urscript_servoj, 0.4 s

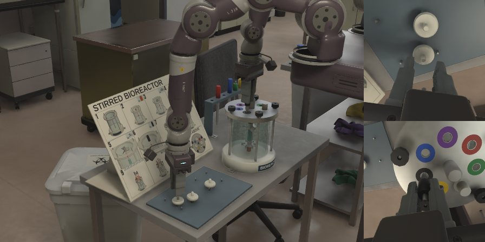R joints -43 36 34 92 0 18 43, 331 65 252, 0 0 -100, 1 -100 0, 17. L joints 39 68 36 72 0 4 -160, 333 411 71, 1 0 -100, -86 51 0, 29. Torso joints 931. Base. Camera -426 1274 782, 60 -69 -40, -76 -65 0
servoj([-0.7531, 0.6285, 0.5952, 1.6091, -0.0074, 0.3104, 0.7500]) # right
rq_move(209) # right
servoj([0.6829, 1.1805, 0.6313, 1.2543, 0.0037, 0.0646, -2.7886]) # left
rq_move(176) # left
set_torso([0.931])
set_base([0.000, 0.000, 0.0000])

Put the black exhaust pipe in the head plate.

servoj([-0.7522, 0.7043, 0.6139, 1.5622, -0.0087, 0.2619, 0.7505]) # right
rq_move(255) # right
servoj([0.6824, 1.1820, 0.6300, 1.2527, 0.0026, 0.0667, -2.7871]) # left
set_base([0.000, 0.000, -0.0002])
